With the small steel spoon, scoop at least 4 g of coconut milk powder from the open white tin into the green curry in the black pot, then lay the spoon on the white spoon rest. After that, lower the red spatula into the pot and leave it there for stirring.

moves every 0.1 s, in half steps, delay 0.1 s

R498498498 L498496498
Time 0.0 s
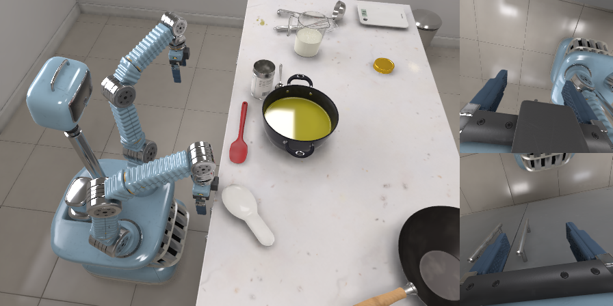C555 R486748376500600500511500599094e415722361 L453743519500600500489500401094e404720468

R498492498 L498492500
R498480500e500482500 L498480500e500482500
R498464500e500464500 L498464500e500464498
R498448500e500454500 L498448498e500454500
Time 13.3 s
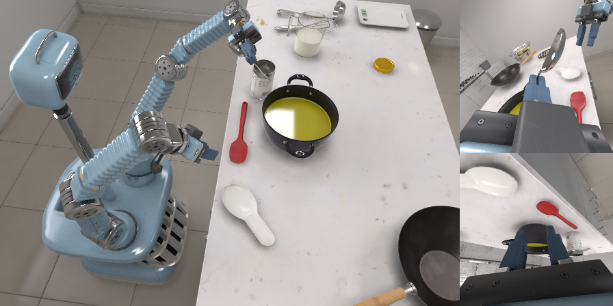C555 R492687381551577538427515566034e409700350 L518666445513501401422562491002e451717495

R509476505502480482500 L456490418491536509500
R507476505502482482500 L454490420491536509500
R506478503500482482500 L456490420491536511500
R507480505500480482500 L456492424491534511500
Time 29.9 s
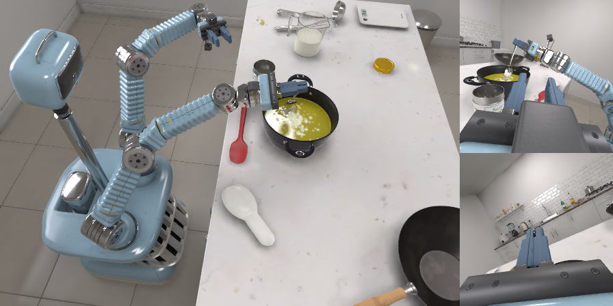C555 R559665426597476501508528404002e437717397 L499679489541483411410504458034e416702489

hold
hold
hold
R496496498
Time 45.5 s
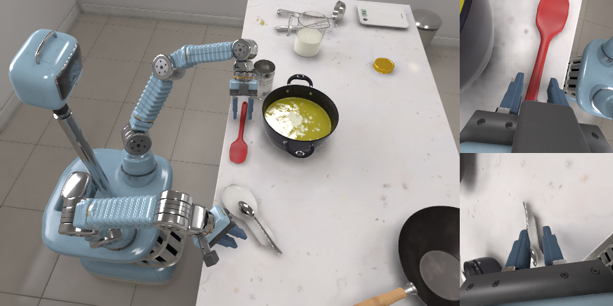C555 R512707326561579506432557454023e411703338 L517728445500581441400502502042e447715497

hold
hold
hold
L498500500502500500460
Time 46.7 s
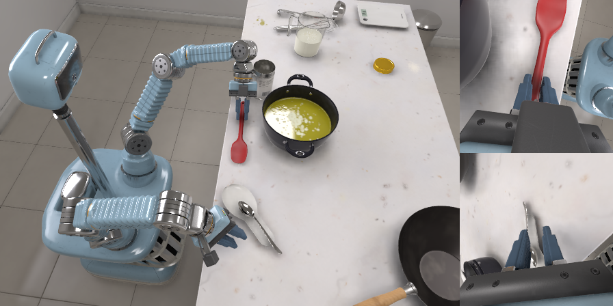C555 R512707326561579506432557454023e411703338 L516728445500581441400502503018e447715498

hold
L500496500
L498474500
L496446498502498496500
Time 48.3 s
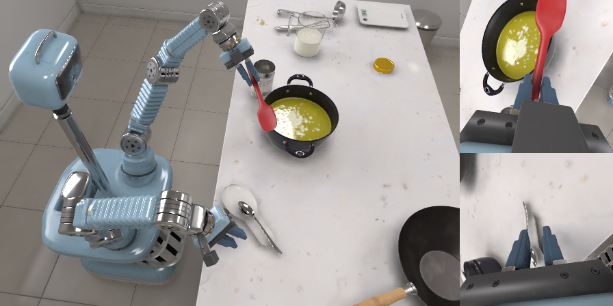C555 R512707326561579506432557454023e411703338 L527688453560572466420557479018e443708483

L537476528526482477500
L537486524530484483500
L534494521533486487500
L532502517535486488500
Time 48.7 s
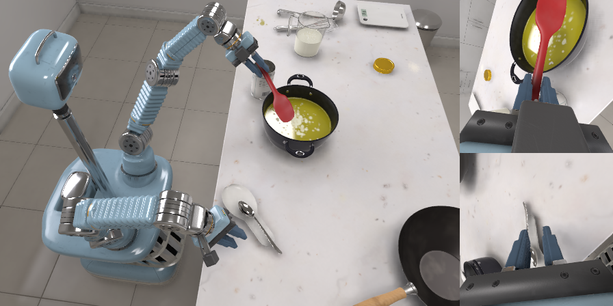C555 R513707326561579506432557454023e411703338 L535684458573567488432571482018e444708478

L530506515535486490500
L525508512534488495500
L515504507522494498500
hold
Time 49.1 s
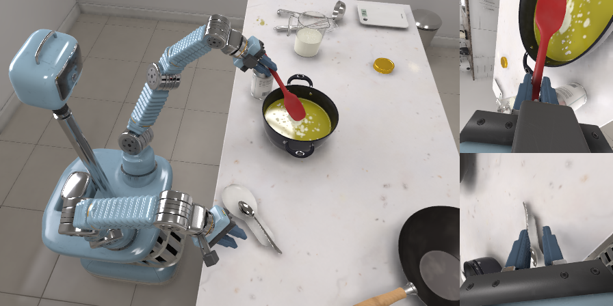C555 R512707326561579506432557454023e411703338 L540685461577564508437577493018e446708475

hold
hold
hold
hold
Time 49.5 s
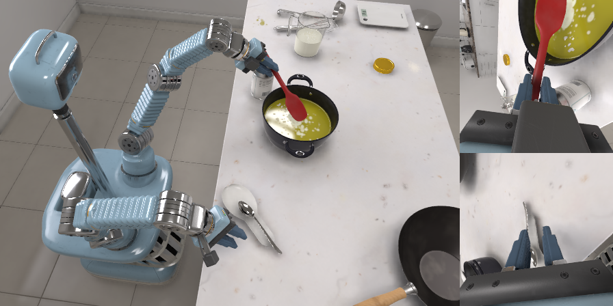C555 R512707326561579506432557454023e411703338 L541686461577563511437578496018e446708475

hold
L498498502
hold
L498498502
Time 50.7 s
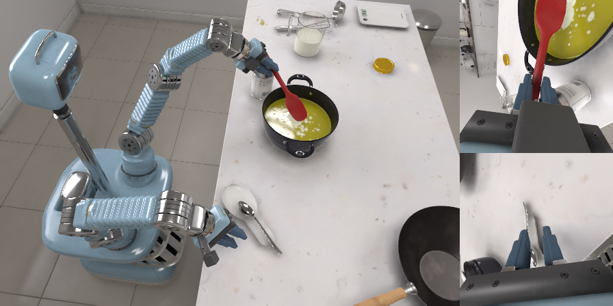C555 R512707326561579506432557454023e411703338 L541686461577563511437577496018e446708475

hold
hold
L502516498505500506500
L505536493509500509500
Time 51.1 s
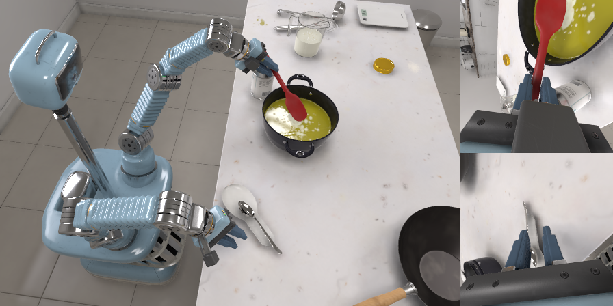C555 R512707326561579506432557454023e411703338 L541686461577563511437577496018e446708475

L509546491509502511500
L507540493507502511500
L506532495507502511500
L504524496507500507500
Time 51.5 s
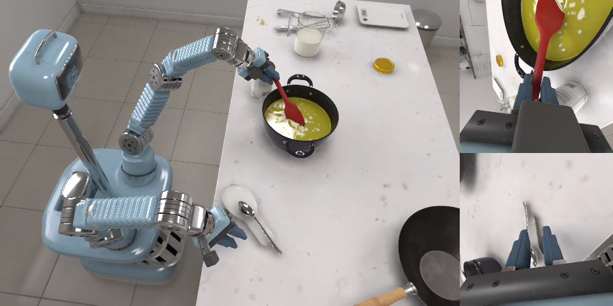C555 R512707326561579506432557454023e411703338 L543695460571569515430572501018e447709475

L502512498
hold
hold
hold
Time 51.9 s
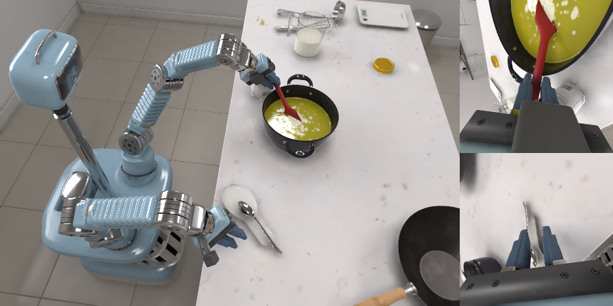C555 R512707326561579506432557454023e411703338 L544698459570570516429570503018e448709476

hold
hold
hold
hold
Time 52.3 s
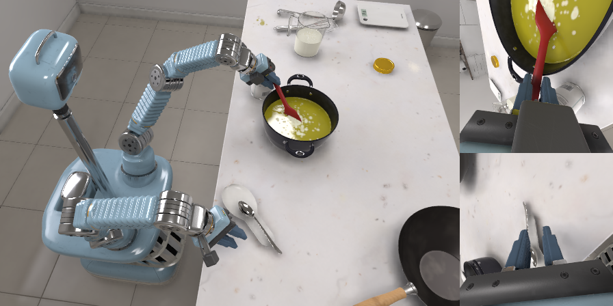C555 R512707326561579506432557454023e411703338 L544698459570570516429570503018e448709476

hold
hold
hold
hold
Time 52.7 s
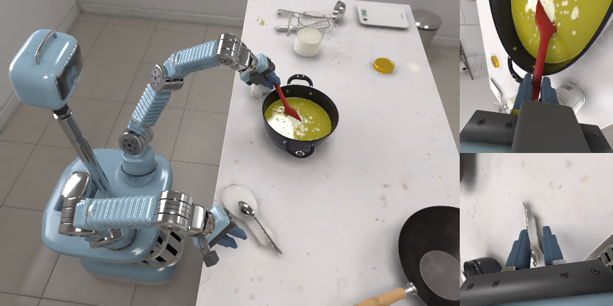C555 R512707326561579506432557454023e411703338 L544698459570570516429570503018e448709476

hold
hold
L498496500500500500532
hold
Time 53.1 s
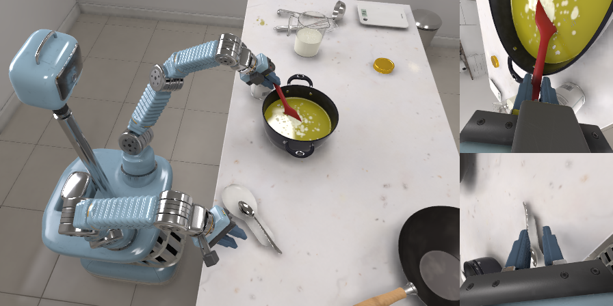C555 R512707326561579506432557454023e411703338 L544698459570570516429570503018e448709475

hold
L496498502
hold
hold
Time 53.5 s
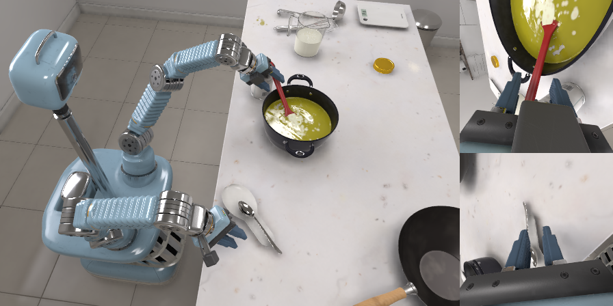C555 R512707326561579506432557454023e411703338 L543698459570570517429570503050e448709476

hold
L492490499
L480478496
L465464491500502500500
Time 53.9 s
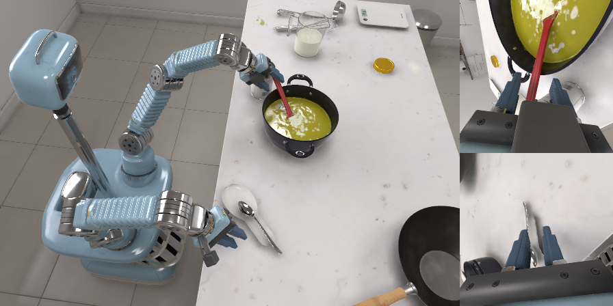C555 R513707326561579506432557454023e411703338 L543697459570570516429570503050e447708475

L453454489
L444446484502508498500
L440444480502516496500
L436444480502520496500
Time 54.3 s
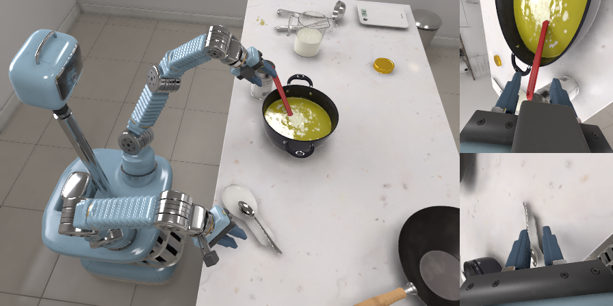C555 R512707326561579506432557454023e411703338 L533688456571569514430571507050e443706473

L434446479499520494500
L452460485498516496500
L475480492498508498500
hold
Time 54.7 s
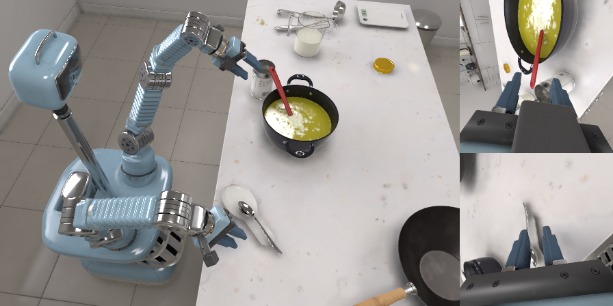C555 R512706326561579506432557454023e411703338 L522679452574567504433573515050e438704473

hold
hold
hold
hold
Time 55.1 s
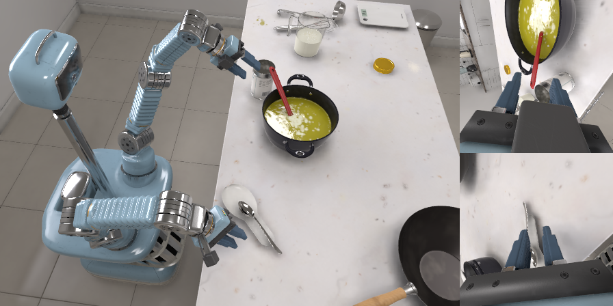C555 R512707326561579506432557454023e411703338 L522679452574567504433573515050e438704473

hold
hold
hold
hold
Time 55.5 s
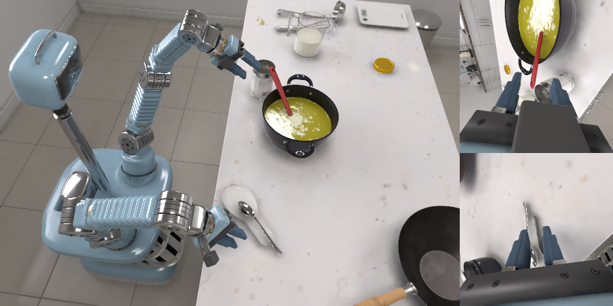C555 R512707326561579506432557454023e411703338 L522679452574567504433573515050e438704473

hold
hold
hold
hold
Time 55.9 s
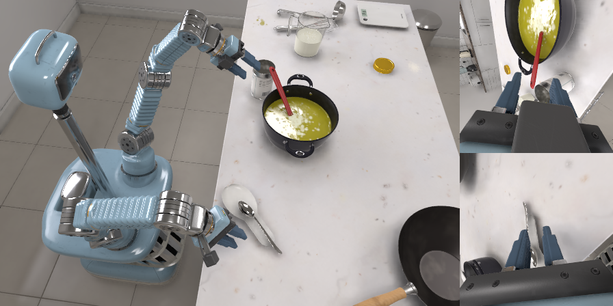C555 R512707326561579506432557454023e411703338 L522679452574567504433573515050e438704473

hold
hold
hold
hold
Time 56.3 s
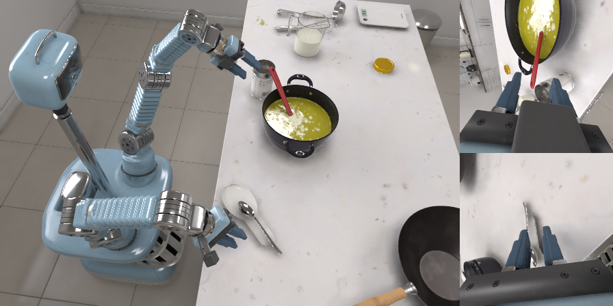C555 R512707326561579506432557454023e411703338 L522679452574567504433573515050e438704473

hold
hold
hold
hold
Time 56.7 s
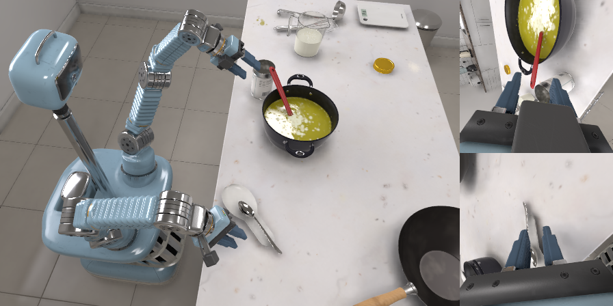C555 R512707326561579506432557454023e411703338 L522679452574567504433573515050e438704473

hold
hold
hold
hold
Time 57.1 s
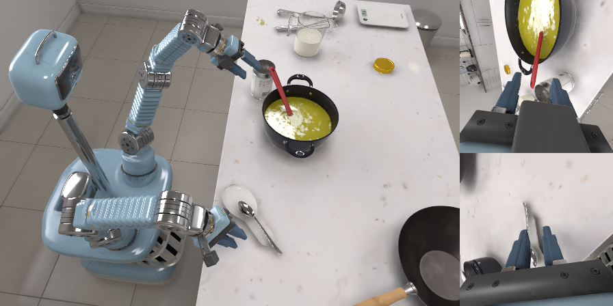C555 R512707326561579506432557454023e411703338 L522679452574567504433573515050e438704473

hold
hold
hold
hold
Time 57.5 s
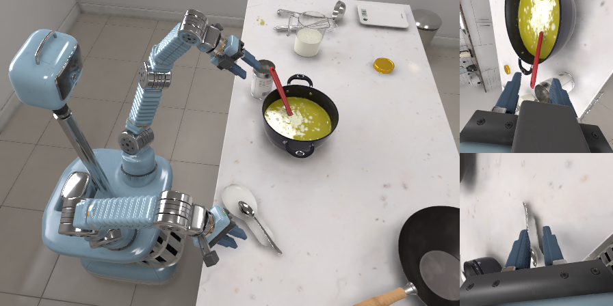C555 R512707326561579506432557454023e411703338 L522679452574567504433573515050e438704473

hold
hold
hold
hold
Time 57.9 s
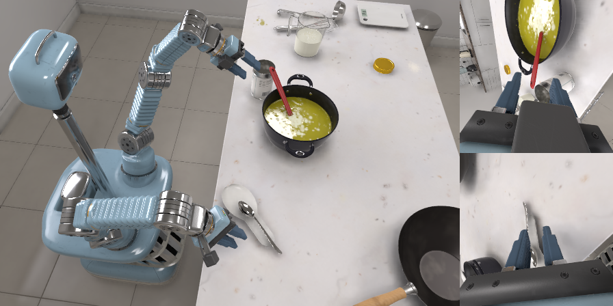C555 R512707326561579506432557454023e411703338 L522679452574567504433573515050e438704473

hold
hold
hold
hold
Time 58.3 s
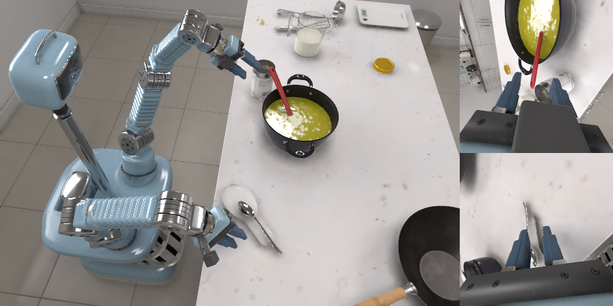C555 R512707326561579506432557454023e411703338 L522679452574567504433573515050e438704473

hold
hold
hold
hold
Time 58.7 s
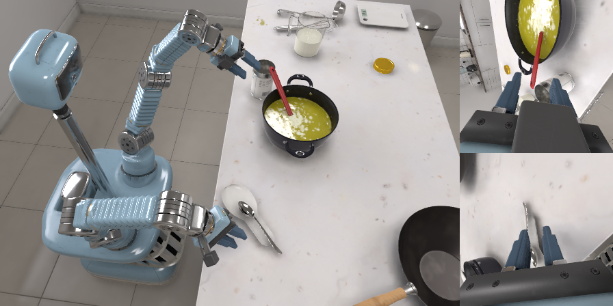C555 R512707326561579506432557454023e411703338 L522679452574567504433573515050e438704473

done
